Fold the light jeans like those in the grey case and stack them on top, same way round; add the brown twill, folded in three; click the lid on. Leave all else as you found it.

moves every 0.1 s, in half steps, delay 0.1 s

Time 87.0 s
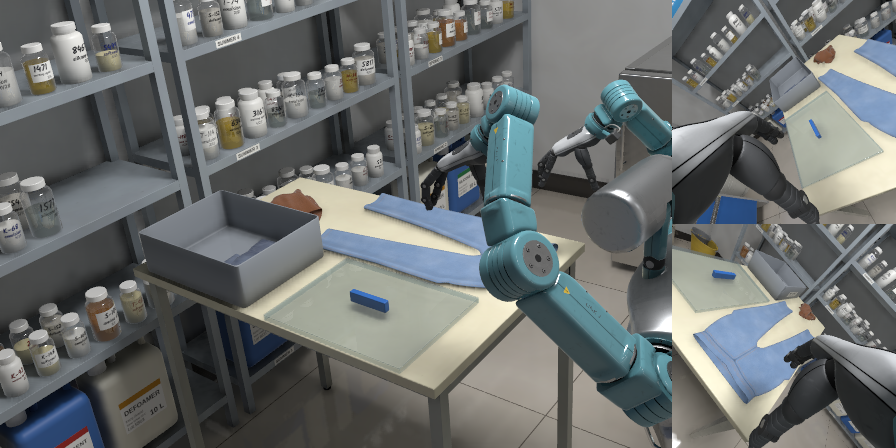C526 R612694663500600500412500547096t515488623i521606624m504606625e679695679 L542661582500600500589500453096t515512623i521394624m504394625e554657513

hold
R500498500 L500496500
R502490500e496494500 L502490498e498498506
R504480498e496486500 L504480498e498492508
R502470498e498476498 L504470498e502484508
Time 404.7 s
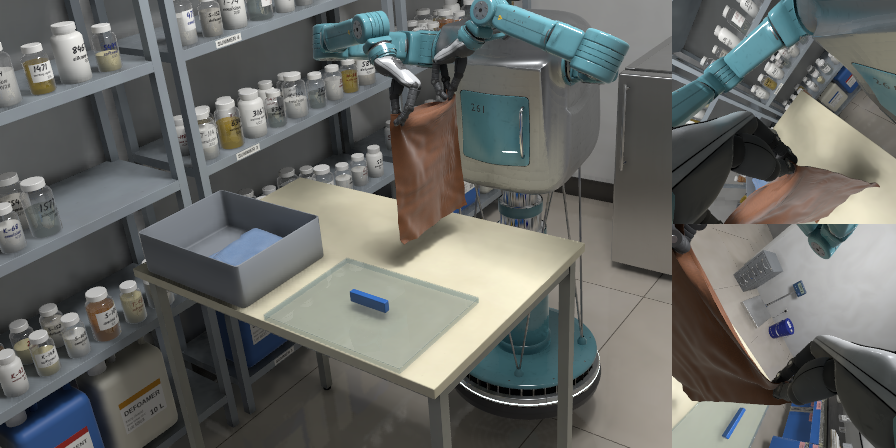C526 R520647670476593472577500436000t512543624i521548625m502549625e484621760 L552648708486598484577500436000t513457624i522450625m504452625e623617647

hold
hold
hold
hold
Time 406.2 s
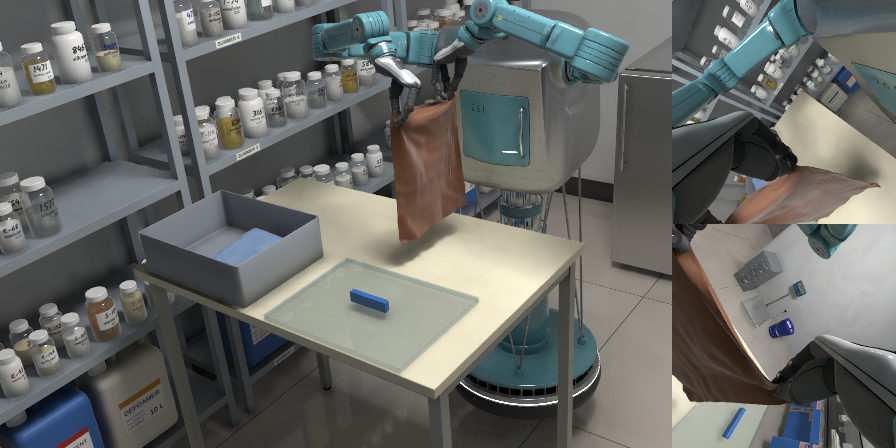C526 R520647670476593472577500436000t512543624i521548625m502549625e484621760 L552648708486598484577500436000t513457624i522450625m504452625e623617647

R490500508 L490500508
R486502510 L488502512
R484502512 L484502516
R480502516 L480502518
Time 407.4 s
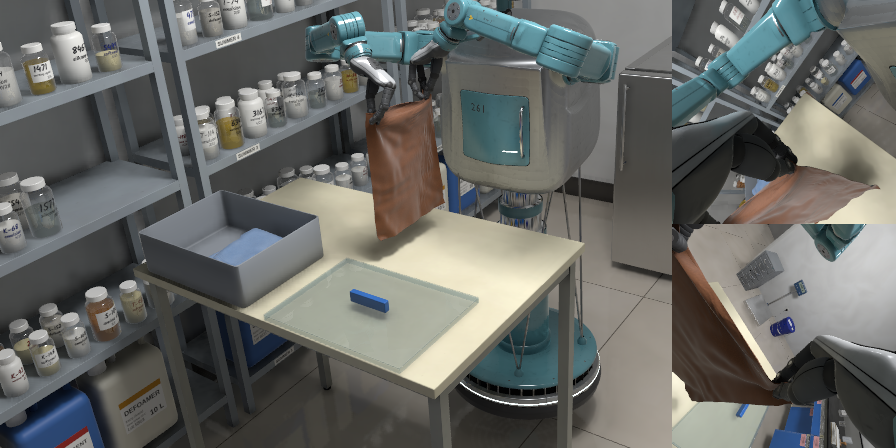C526 R506649681476593472577500436000t512543624i521548625m502549625e478625773 L538650720487598484577500436000t512457624i522450625m504452625e606615655

R458508534 L460508538
R458508534 L460508536
R456508534e494508540 L460508536e464492536
R456508534e494508542 L460508538
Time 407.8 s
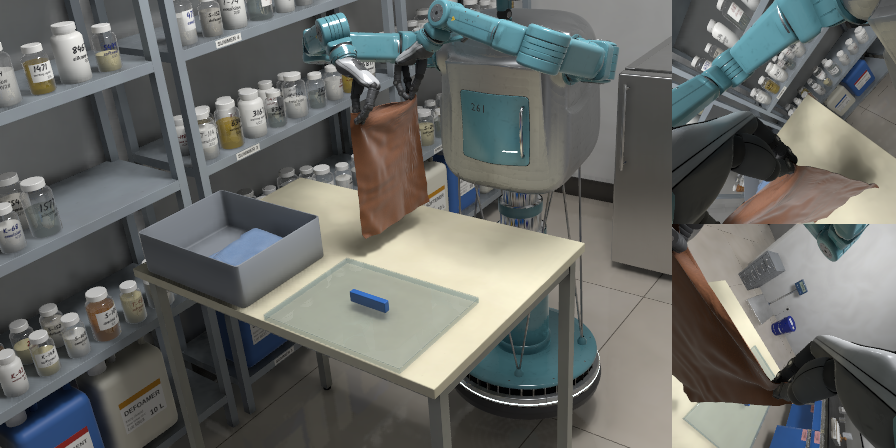C526 R497650688476593472577500436000t512543624i521548625m502549625e475628781 L529651727487598484577500436000t512456624i522450625m504452625e597614661

R458508534e496506540 L462508538
R458508532e496510534 L462510538e470492536
R460506530 L464510536e476476542
R464508528 L468510532e482474540
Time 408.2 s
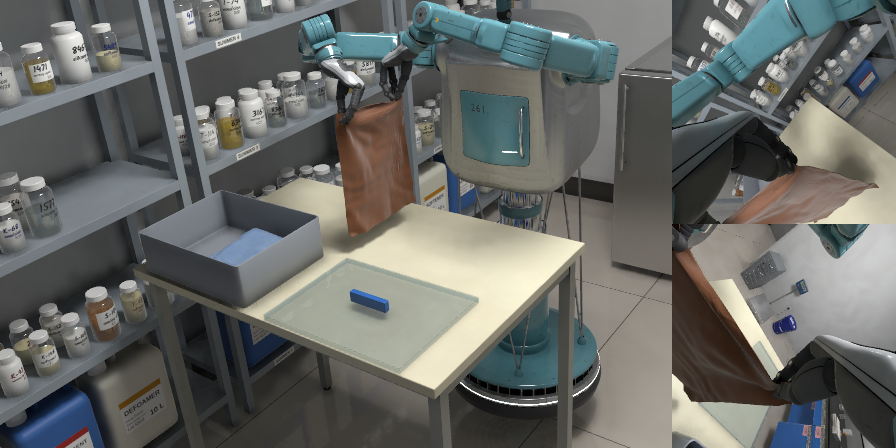C526 R488652695476593472577500436000t512543624i521548625m502549625e474629789 L521653734487598484577500436000t512456624i522450626m504452625e590613669

R466508526 L470508530e486474538
R470508522 L474508528e488476536
R474506520 L476506524e490478534
R478506518 L480506520e490486528
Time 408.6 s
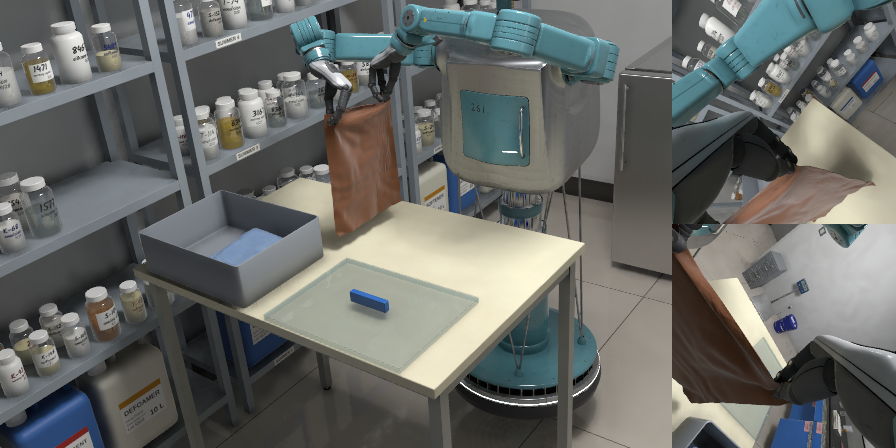C526 R481653701476593472577500436000t512543624i521548625m502549625e474631794 L514655740487598483577500436000t512456624i522450626m504452625e586608677

R480506514 L484506518
R484504510 L486504516
R488504508 L490504512
R492502506 L494502508
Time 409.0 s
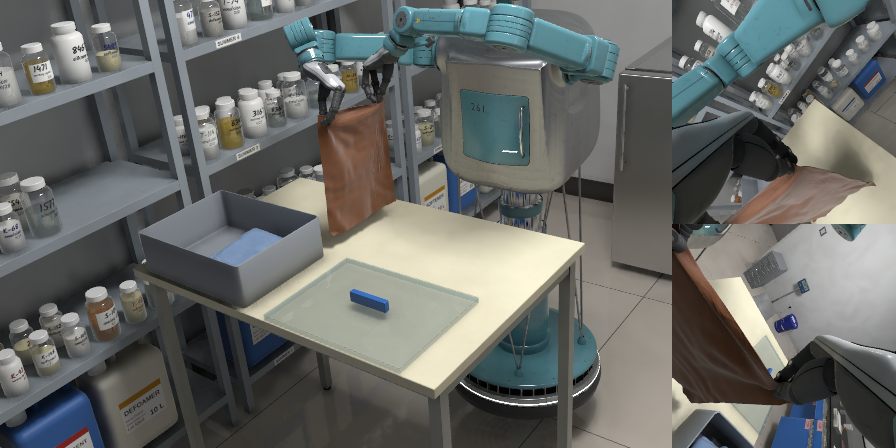C526 R478655704476593472577500436000t512543624i521548625m502549625e474632797 L510656743487598484577500436000t512456624i522450626m504452625e584606682

R494500502 L498502508
hold
hold
L500500502
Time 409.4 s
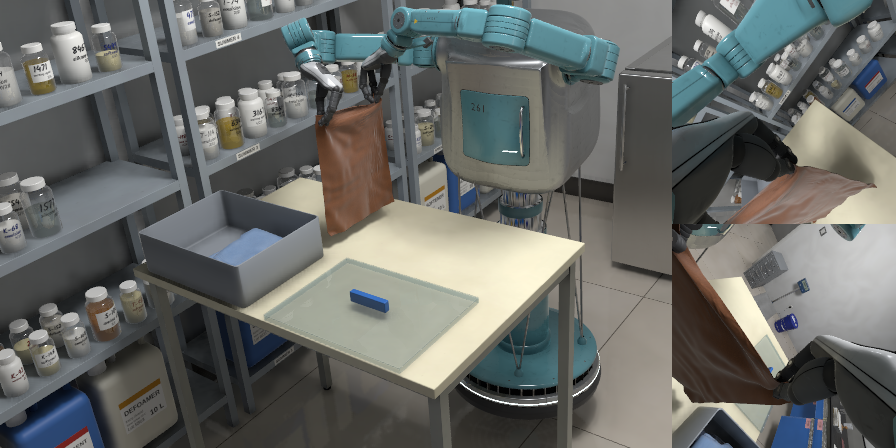C526 R476655705476593472577500436000t512543624i521548625m502549625e474632798 L509656744486598484577500436000t512456624i522450626m504452625e583607683

hold
hold
hold
hold
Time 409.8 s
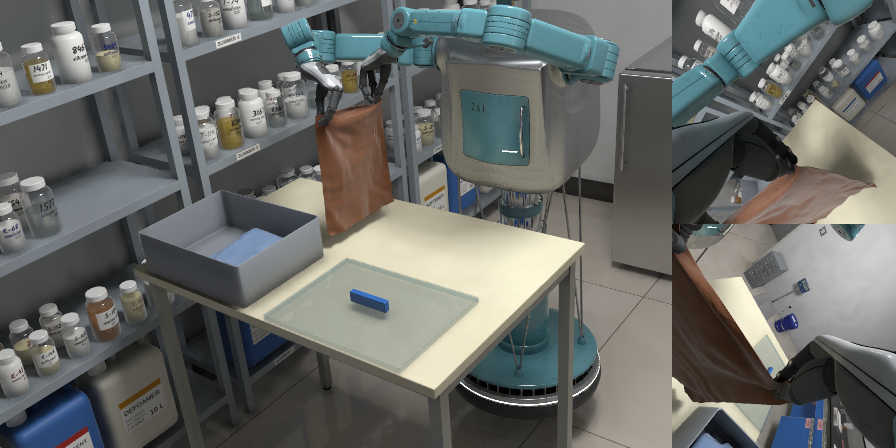C526 R476655705476593472577500436000t512543624i521548625m502549625e474632798 L509656744486598484577500436000t512456624i522450626m504452625e583607683

hold
hold
R502502498 L504502502
R504504496 L506506500
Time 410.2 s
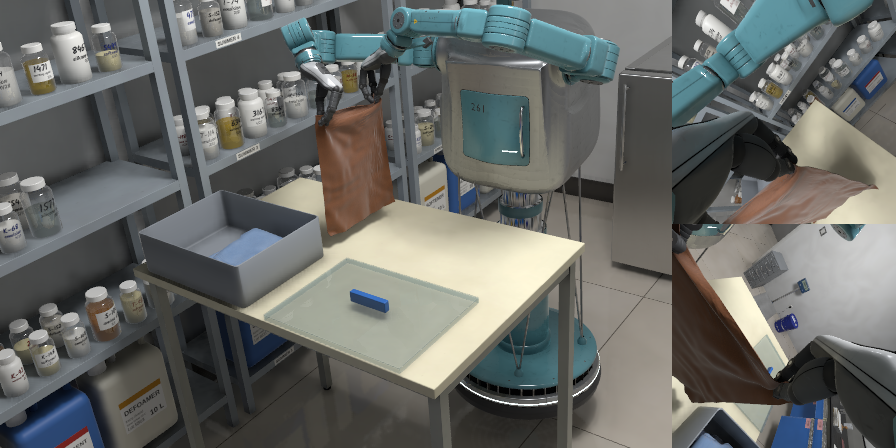C526 R476655705476593472577500436000t512543624i521548625m502549625e474632798 L509656744486598484577500436000t512456624i522450626m504452625e583607683

R506508492 L508510496
R510512488 L512514492
R514518484 L518520490
R518520482 L522524486
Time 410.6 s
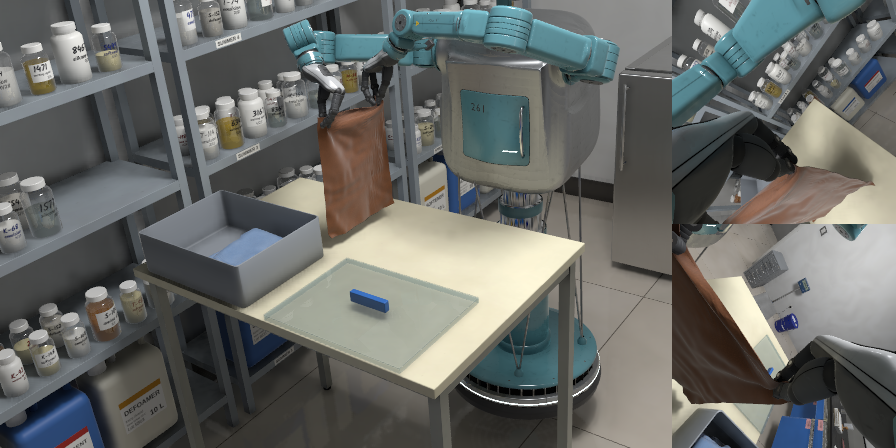C526 R478656704476593472576500436000t512543624i521548625m502549625e474633797 L510658743486598484577500436000t512456624i522450626m504452625e584607681

R522524478 L526528482
R526528474 L528532478
R532530470 L532534476
R534532468 L536534474
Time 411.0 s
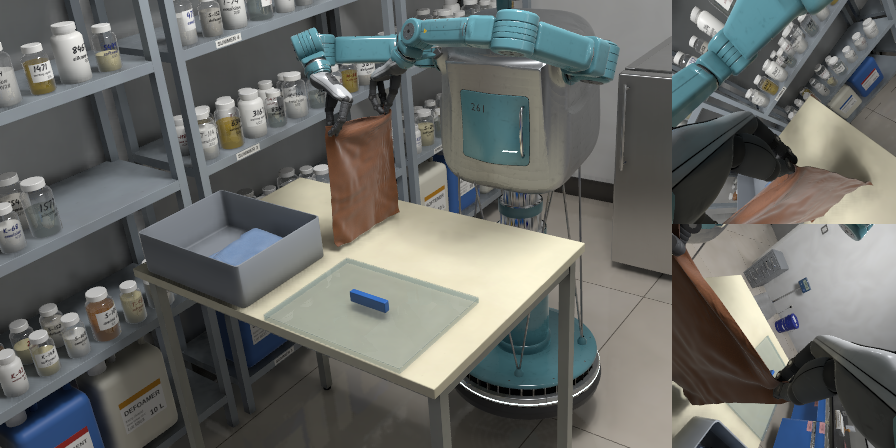C526 R482661700476593472576500436000t512543624i521548625m502549625e474634795 L515664739486598484577500436000t512456624i522450626m504452625e586608676

R534532468500500498500 L538534474e520526458
R534530468 L536532472e520530458
R532532468 L534532472
R532534470502500500500e502500470 L534534474
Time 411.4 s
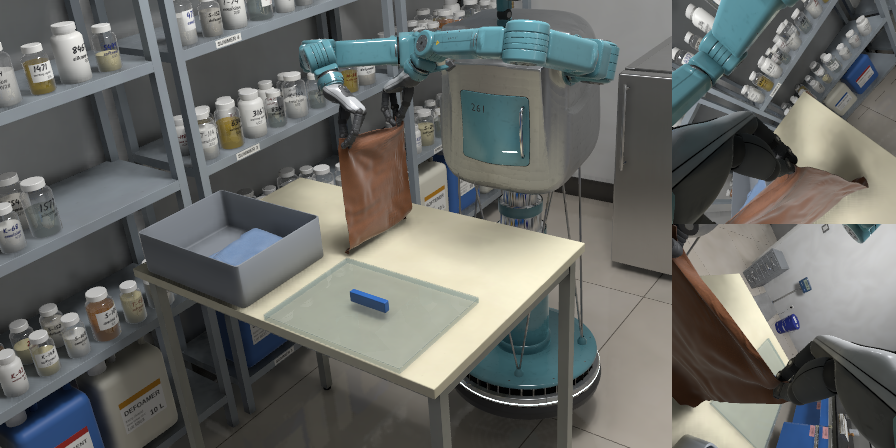C526 R490668694477593472576500436000t512543624i521548625m502549625e473636790 L522671733486598484577500436000t512456624i522450626m504452625e591613668

R532534472 L536536476
R530534470 L534534476
R530538470500500498500 L534536476
R530538472 L534536476
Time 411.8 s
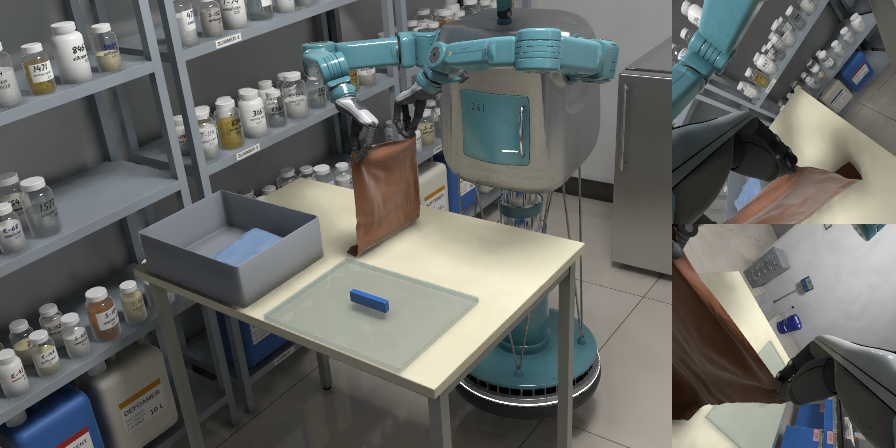C526 R497676688477594474576500435000t512543624i521548625m502549625e474638782 L530678726486598484577500436000t512456624i522450626m504452625e597617660

R530536472 L534536476
R530534470 L534534476
R530536470500500500500 L534534474
R530536470 L534534474
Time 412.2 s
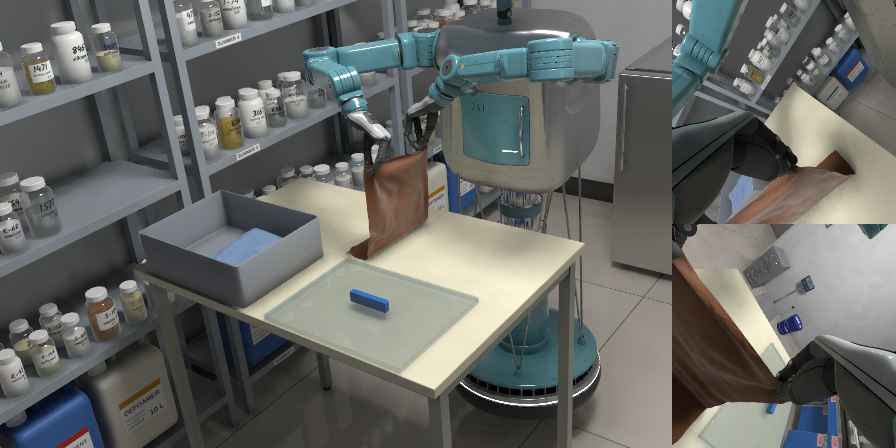C526 R504683682478594474576500435000t512543624i521548625m502549625e475641776 L536685721486598484577500436000t512456624i522450626m504452625e603621654

R532534470500500500500 L534534474
R532534470 L534534476
R530536470500500498500e510508464 L536534476
R530536470e512508464 L534534474e534518478
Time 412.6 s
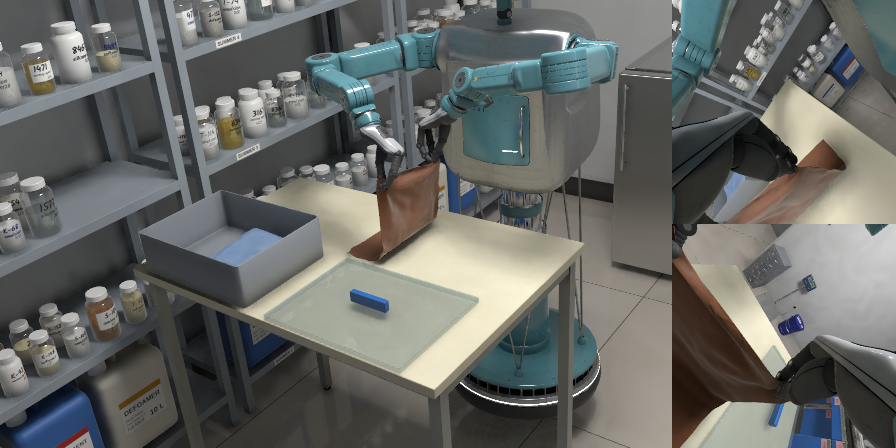C526 R510690677478594475576500435000t512543624i521548625m502549625e477644770 L542691716486598484577500436000t512456624i522450626m504452625e608625651

R532534470500500500500 L534534474
R532532470502500500500 L534532476
R530532472 L534530476
R526530472 L532530476
